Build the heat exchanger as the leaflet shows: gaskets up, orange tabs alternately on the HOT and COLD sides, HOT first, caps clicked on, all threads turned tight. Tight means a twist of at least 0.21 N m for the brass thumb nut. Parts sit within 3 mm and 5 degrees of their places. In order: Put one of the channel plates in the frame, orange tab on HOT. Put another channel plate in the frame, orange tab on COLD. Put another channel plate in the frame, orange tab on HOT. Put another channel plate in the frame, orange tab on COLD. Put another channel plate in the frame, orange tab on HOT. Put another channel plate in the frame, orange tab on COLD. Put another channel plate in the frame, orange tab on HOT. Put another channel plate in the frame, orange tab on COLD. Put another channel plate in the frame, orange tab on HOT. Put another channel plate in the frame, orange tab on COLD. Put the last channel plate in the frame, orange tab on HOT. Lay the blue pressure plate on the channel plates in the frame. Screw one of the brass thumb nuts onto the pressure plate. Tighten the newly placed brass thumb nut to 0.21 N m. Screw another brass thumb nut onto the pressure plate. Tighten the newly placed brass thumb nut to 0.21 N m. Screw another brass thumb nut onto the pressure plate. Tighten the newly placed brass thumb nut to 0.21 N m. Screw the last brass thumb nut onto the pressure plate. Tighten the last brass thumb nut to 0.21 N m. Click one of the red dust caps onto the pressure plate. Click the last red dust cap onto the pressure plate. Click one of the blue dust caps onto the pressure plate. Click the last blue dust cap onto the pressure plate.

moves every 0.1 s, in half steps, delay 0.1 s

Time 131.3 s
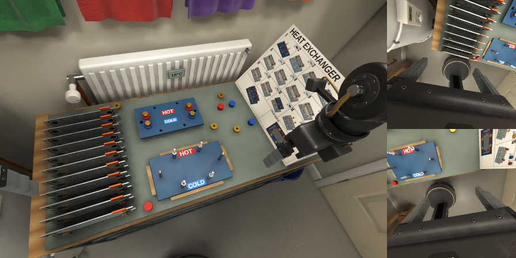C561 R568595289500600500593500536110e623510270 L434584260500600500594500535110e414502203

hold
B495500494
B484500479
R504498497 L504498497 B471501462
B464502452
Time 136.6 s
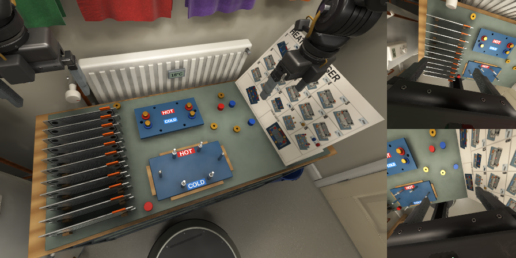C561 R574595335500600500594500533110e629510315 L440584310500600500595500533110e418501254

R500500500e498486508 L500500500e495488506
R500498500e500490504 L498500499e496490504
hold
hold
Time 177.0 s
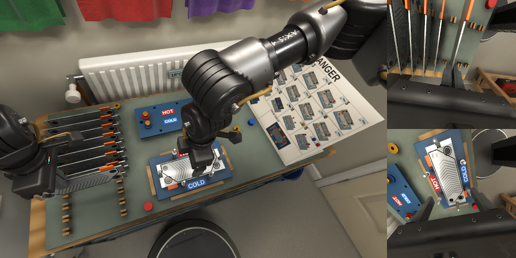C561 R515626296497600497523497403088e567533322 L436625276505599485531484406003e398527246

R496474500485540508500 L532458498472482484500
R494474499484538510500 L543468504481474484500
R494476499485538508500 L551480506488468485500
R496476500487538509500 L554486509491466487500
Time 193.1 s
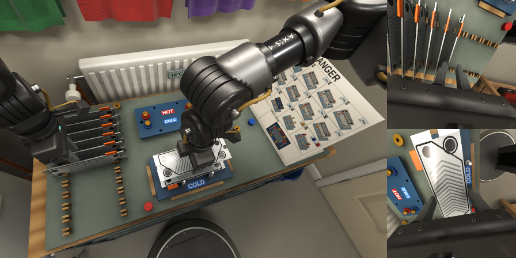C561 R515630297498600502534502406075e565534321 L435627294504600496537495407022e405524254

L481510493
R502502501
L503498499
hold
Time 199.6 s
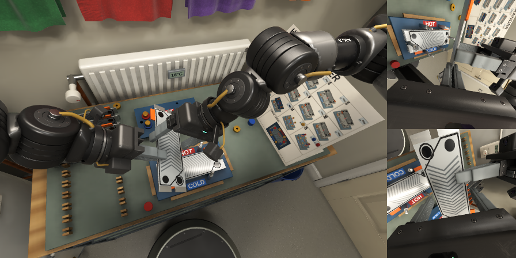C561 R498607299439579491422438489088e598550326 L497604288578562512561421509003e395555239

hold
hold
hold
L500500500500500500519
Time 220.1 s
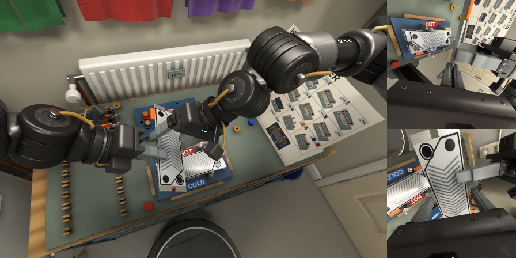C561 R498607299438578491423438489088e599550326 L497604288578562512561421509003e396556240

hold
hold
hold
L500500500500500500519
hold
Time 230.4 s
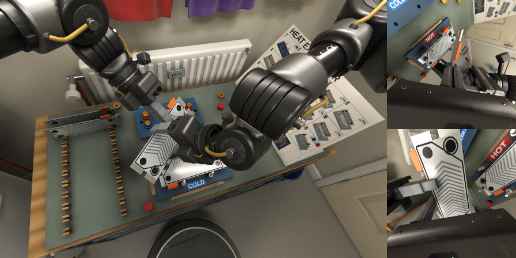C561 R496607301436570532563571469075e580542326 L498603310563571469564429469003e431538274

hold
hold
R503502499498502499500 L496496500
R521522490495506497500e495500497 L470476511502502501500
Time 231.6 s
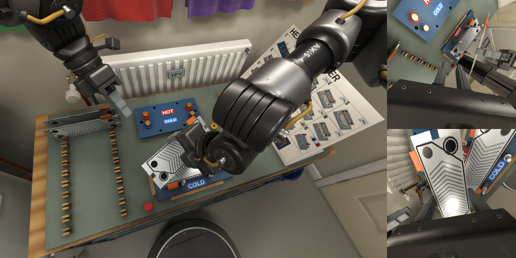C561 R506619298461588528561548437075e570536323 L468606317543585471563448442022e434524275

R520518497479526480500e479470492 L412542509523526521500
R518518496477526479500 L410542510521526520500
R520516497477528479500 L409542512521526520500e481514493
R519516498479528480500 L412542514521526520500e473522491
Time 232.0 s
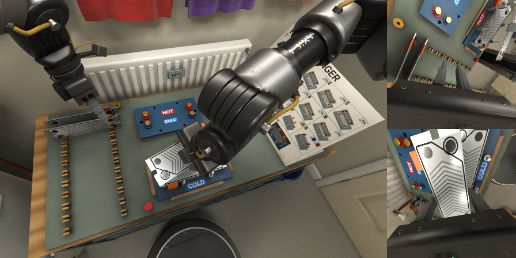C561 R510623298477595519554529421075e566531322 L451615319527594478556466424022e432523274

R520518497479526480500 L415542513523526521500e471528486
R518518496479526480500 L413540512523528521500e464526482
R518520496479526480500 L411540511521528520500e463528481
R513536496483522485500 L410538513521526520500e459522479
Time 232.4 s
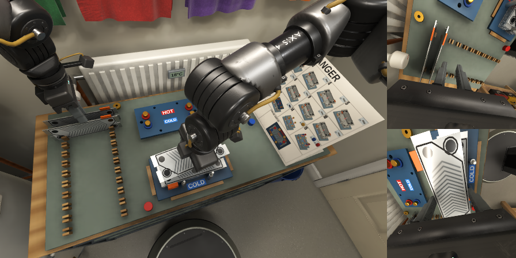C561 R514626297493599508541510409075e565533322 L434623322511599489544485411022e427528272

R511552496486516488500 L418538512521524520500e461524476
R505542498 L445524510515516514500e473518482
Le488510492
R503502499
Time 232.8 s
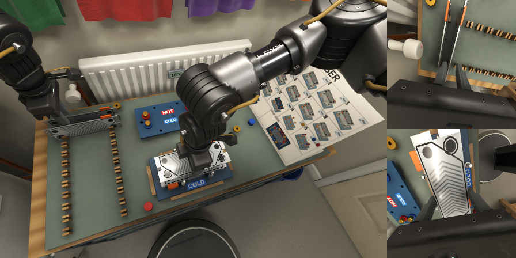C561 R515634297500600500532500405075e564539321 L420629324500600500532500405022e420532268

R503498499
hold
hold
hold
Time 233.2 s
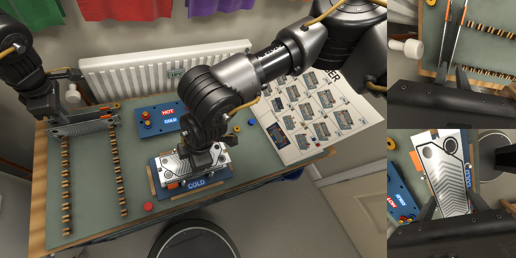C561 R515634297500600500532500405075e564539321 L421629324500600500532500405022e420532268

R497496501 L498498499
R498496499
hold
hold
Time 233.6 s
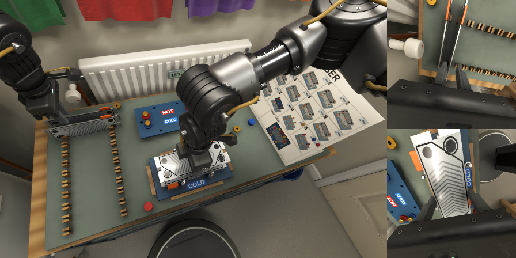C561 R515634297500600500532500405075e564539321 L420629324500600500532500405022e420532268

hold
R502508501 L500524500
R502520501 L500548500
R502540501 L501564498
R502552501 L500558500
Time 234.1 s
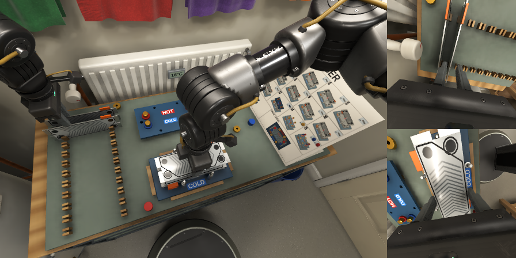C561 R515635297500600500532500405075e564540321 L420633324500600500532500405022e421535268

R503552499 L498546499
R500536500 L500530500
R500518500 L500514500
R500506500
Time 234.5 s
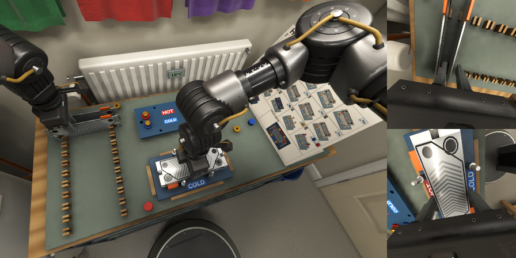C561 R515645297500600500532500405075e563547320 L420642324500600500532500405022e422542269

hold
R500502500500500500513 L500500500500500500478
hold
hold
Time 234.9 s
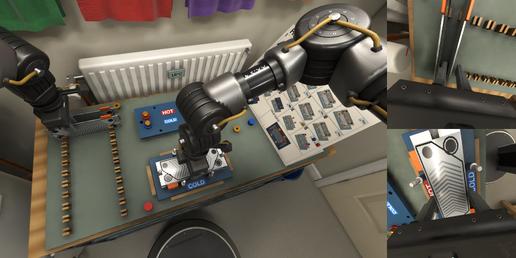C561 R515645297500600500532500405078e563548320 L420643324500600500532500405020e423543269

R501500498
R501490498 L500492500
R500452500 L501462498
R500410500500504500500 L503428490496500498500
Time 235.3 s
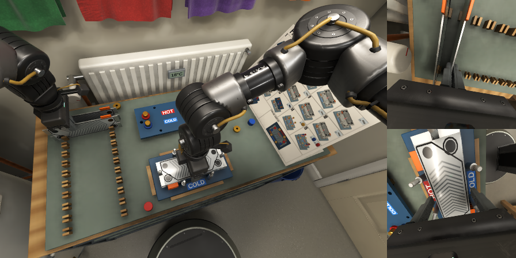C561 R515645297500600500532500405088e563548320 L420643324500600500532500405003e423543269

R498394499496514503500 L513412462487500495500
R499408497491524504500 L525420428474500489500
R496436498485534508500 L535430405464500486500e488446489
R496460503485538508500 L542438400461498485500e491454491
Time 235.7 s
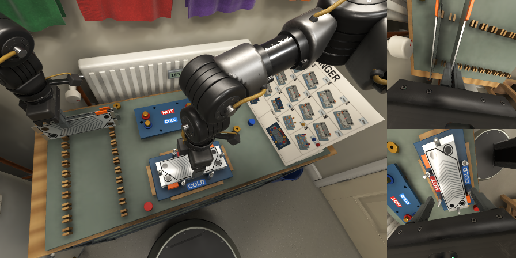C561 R515628296498600498524498403088e567536322 L422629317502600492532492405003e419532267

R495474502484540510500 L549446408463490484500e492460489
R495474502484540510500 L559454423469482482500e492468489
R494474499484540510500 L566468446478472482500e488486487
R493472501485538508500 L567476469484466483500e488496489
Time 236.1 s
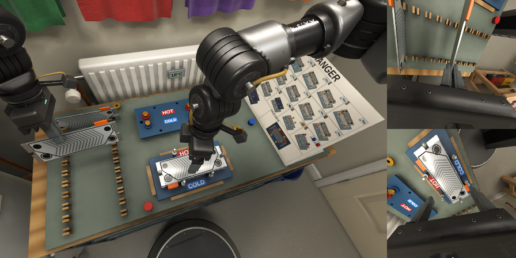C561 R514621297490599488499488401088e575535325 L431618300514595471535468412003e417524264

R494474499485538508500 L570486482488462483500e481502484
R493472501485538508500 L569488488490462484500
R495474502484540510500 L569488488490462484500
R494472504486540511500 L568484490490462484500
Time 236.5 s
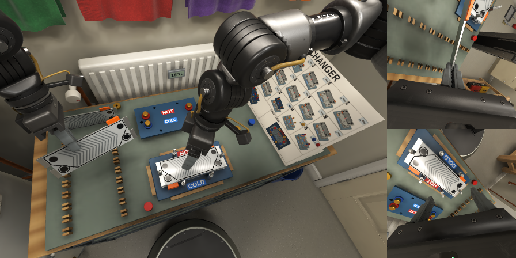C561 R513616297481597482474478406088e583536326 L444615295531590468550456425003e413524261

R495474502486540511500 L568486490492462485500
R495472502485538508500 L568486490492462485500
R495472502485540508500 L568486490492462485500
R492472503485538508500 L566486493490462484500
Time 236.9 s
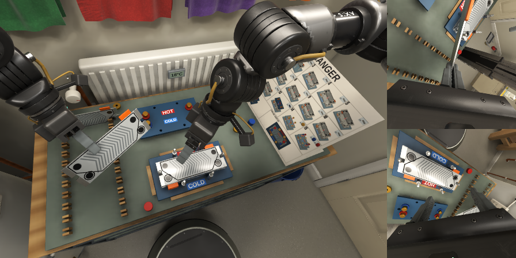C561 R512611298469593480452466419088e591538327 L457612293547584472562447443003e406530256

R494472504486538511500e538504501 L564486492490464484500
R496472504484540510500e535500502 L566486493492462485500
R494472504484540510500 L567486491492462485500
R494474504484540510500 L565486491492462485500
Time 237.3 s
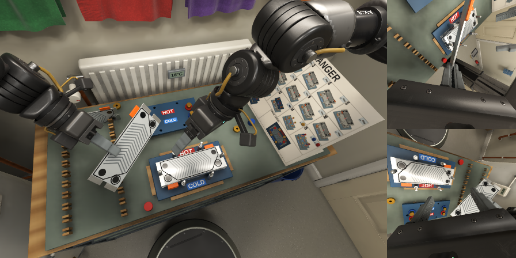C561 R510605298458589480435456438088e598538327 L470609292560577481569437463003e401538250

R494472504486538511500 L564484492493462483500
R495472506487538509500 L564486492492462485500
R495472506485540508500 L564486492490462484500
R491476504485538508500 L564484494492464485500
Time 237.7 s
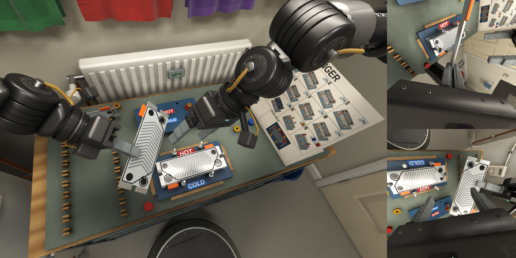C561 R509600299448584484425446462088e604540327 L483607290571570494569429485003e397547244

R479498503487534509500 L564486494492462485500
R465520498489528508500 L559486494492464485500
R470524498493518505500 L538492495495476488500
hold
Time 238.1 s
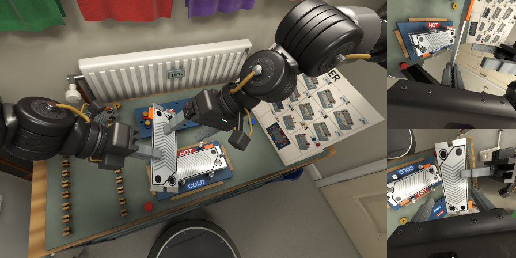C561 R505599300440579490422439485088e605543327 L495604289577563509563423506003e396555240

R497502501500502500500
L500498500
hold
hold
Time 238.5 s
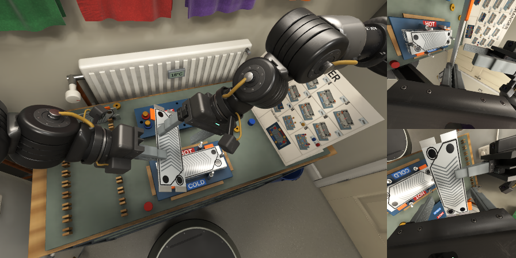C561 R503600300439579491422438489088e603545327 L497604288578561512561421509003e396557239

hold
R503500499
hold
hold
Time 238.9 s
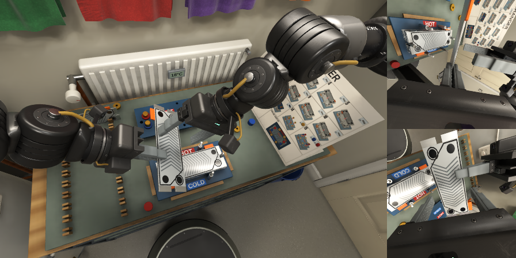C561 R504600300439579491422438489088e604545327 L497604289578561512561421509003e396556239

hold
hold
R483518498
R469536495
R467540494
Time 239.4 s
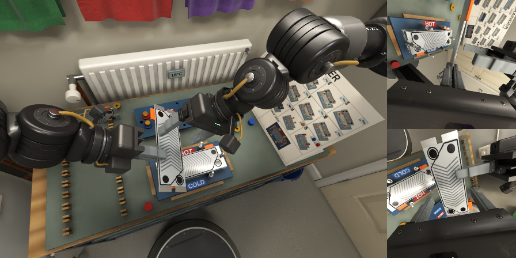C561 R503601300439579491422438489088e603546327 L497603289578562512561421509003e396556239

R478528495
R490514497
hold
hold
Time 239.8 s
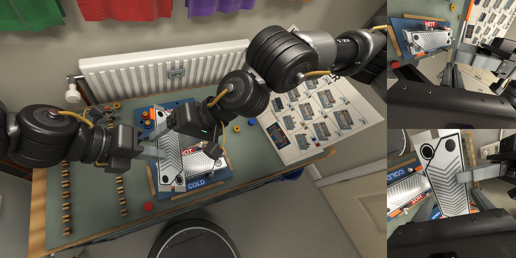C561 R498607299439579491422439488088e598551326 L497604289578561511561421509003e396556239

R500498500501500503478
L500500500
hold
hold
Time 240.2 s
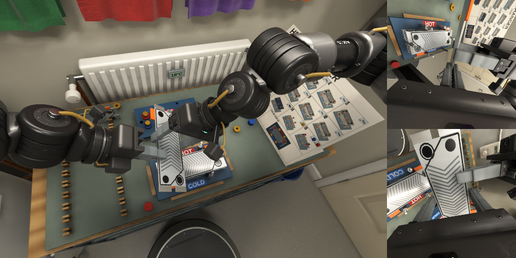C561 R498607299438578491423438488076e599551326 L497604289578561512561421509003e396556239

L501500498500500500519
hold
hold
hold
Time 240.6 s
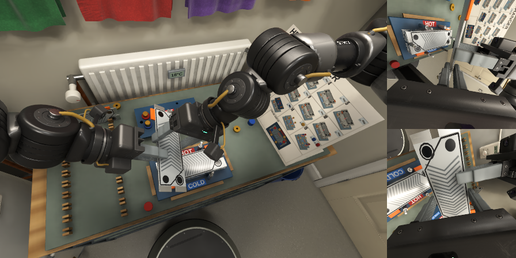C561 R498607299438578491423438488075e599551326 L497604288578561512561421509017e396556239

R504502500 L496496500
R526520502504492497500 L468478497501502503500
R546538503507482495500 L438462498503504504500
R542538501510472494500e526502497 L430472509506514510500
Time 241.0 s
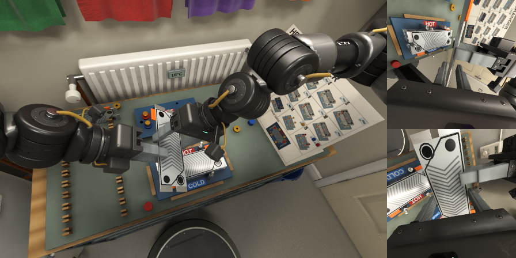C561 R499608299439579491423438487075e600552326 L495602288578562511561421509022e395555238

R524524497513466493500 L439496523508522515500
R511514496513464491500 L450516533509528518500
R509514496514462489500 L455526536511530519500
R507512495514462489500 L457528536511530519500
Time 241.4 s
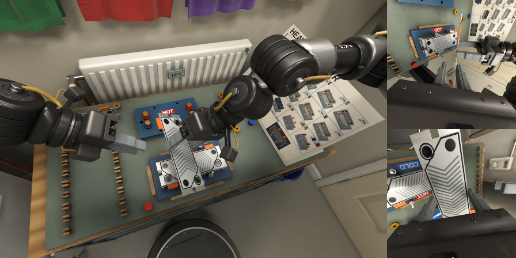C561 R505614299446582485425444466075e602551326 L483600292574568505568427497022e393548238

R509510496515462492500 L457526536512530520500
R510512494515462492500 L458524535512528520500
R511512496515464492500 L458526535512528520500
R509512496513462491500 L457526536512528522500
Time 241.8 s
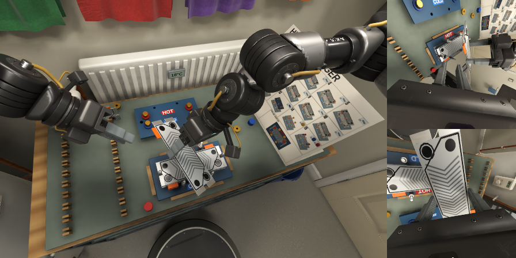C561 R507617298455587481433453442075e597548326 L474605299565576497574436477022e398542247

R511512496514462489500 L456526538510530521500e540462549
R510510498514462489500e463478497 L456526538510530521500e541462548
R511510496515464492500e467476499 L457524536512528520500
R508510497515462492500 L457522536512528520500
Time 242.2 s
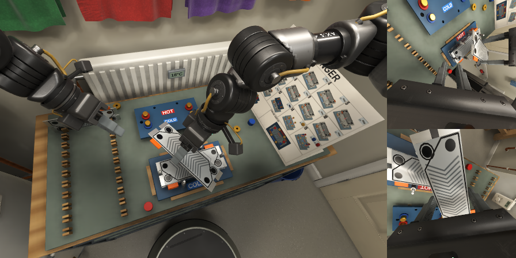C561 R509619297466592479448463423075e590545327 L466611306553584491575448458022e406536256

R511514496515462492500 L455528536512528520500
R508512497513462491500 L456524538512528520500
R510512498513464491500 L453524539512530520500
R510512498516464490500 L456524538512530520500
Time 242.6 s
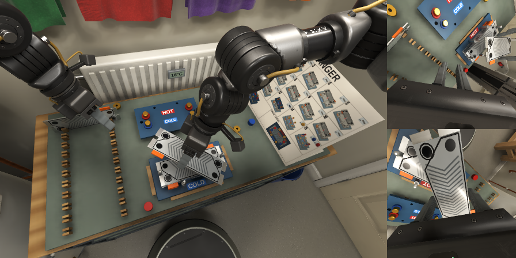C561 R511622297477595481468474409075e584541326 L457615314541591490571462440022e414532263

R510510498515464492500 L456524538512528520500
R510510498515462492500 L456524538512528520500
R508510497513462491500 L455524540512528522500
R509510500514462489500 L455524540510528521500
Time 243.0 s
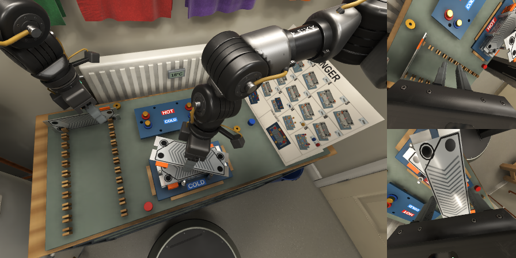C561 R512624296486598486491485402075e577538325 L448620321527596490561475425022e423530269

R509510500514462489500 L455524540511528519500
R509510500515464492500 L455524540512528520500
R507514499515464492500 L455524540512528520500
R507532499513470493500 L455522540512530520500
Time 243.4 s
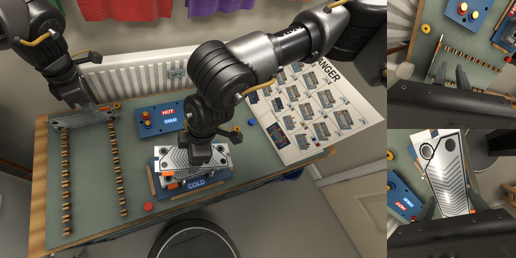C561 R514626297496600494515494401075e569536323 L440625329513599494548488413022e432532275

R505548498510476494500 L458520539511528519500e535528515
R504542500 L473514527509518513500e517524511
L489508512e507514504
hold
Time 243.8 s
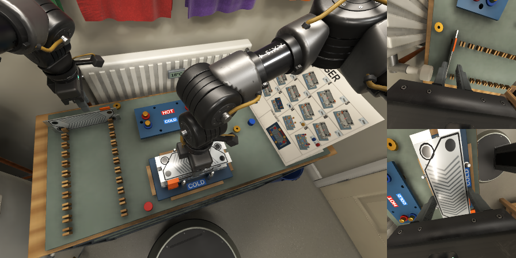C561 R515634296500600500532500405075e564539321 L432629336501600499532499405022e438536278

L502500496500500500500
L501498498
hold
hold
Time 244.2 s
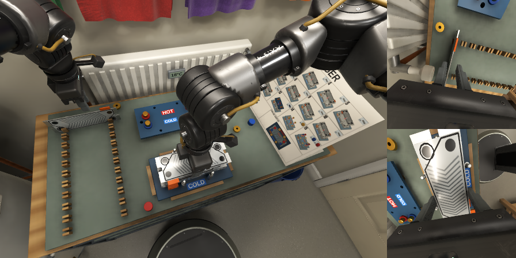C561 R515634296500600500531500405075e564539321 L432629336500600500532500405022e438536278

R500508500 L502524501
R500518500500498500500 L503548499
R500536500 L504564497
R499548502 L500558500
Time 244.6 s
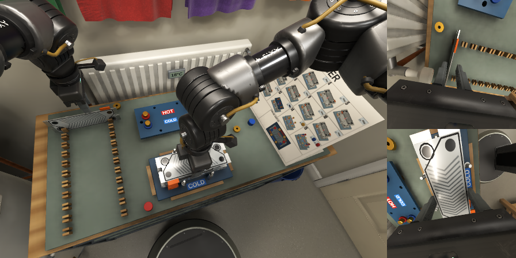C561 R515636296500600500532500405075e564540321 L432633336500600500532500405022e439540278

R501546498 L502544501
R500532500 L502530501
R501516498
hold
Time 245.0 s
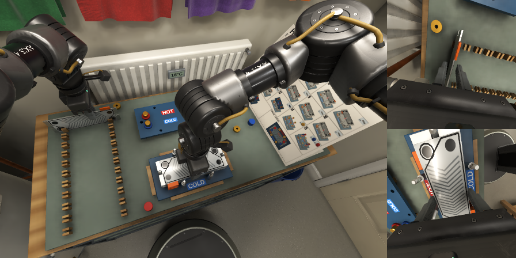C561 R515644297500600500532500405075e563546320 L432642337500600500532500405022e442548278

hold
R500502500500500500513 L498500499500500500478
hold
L500500500
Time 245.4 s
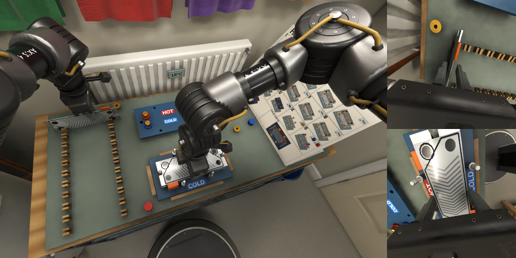C561 R515644296500600501532501405078e563547320 L432643336500600500532500405022e443548278

hold
hold
hold
R503476499 L501480498
